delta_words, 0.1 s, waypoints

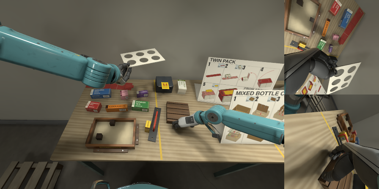R 237 624 325, 14 93 33, -99 14 3, 56, tips 15 11 124, 24 82 125, 6 83 125. L -65 305 445, 39 1 92, 0 -100 1, 0, tips 15 -38 124, 24 -52 125, 6 -52 125. Base. Head 0 48. Camera 649, 0 74 67, 100 0 0

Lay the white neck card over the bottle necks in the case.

R right 23 away 14 ccw 6 open 1t498498499i500500500m500500500 L down 1 tipaway 0 open 1t500490496i499504499m499505498 B500500500 E495501
